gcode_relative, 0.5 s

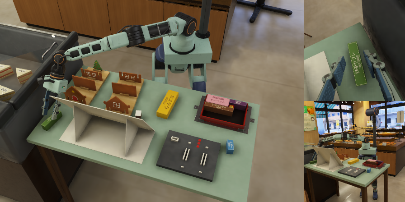R 469 -688 69, 48 -29 -82, -53 -85 -1, 48. Base. Camera 1454 -210 1180, -68 1 -73, 3 100 -1

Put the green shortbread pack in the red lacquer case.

G91 G1 X-2.6 Y1.4 Z-15.2
